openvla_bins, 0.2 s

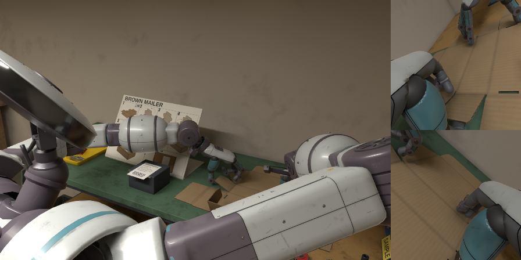R 316 258 1110, -1 93 36, 24 -35 90, 119, tips 21 -13 151, 30 130 154, 6 131 154. L 124 204 1252, 15 93 35, -98 17 -4, 33, tips 24 -22 137, 24 -95 139, 8 -54 93. Base. Camera 1470, 3 -94 -34

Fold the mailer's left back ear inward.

128 128 128 128 128 128 230 128 128 128 128 128 128 129 127 129 140 120 117 128 128 128 70 128 128 128 128 128 128 128 128 128 128 128 128
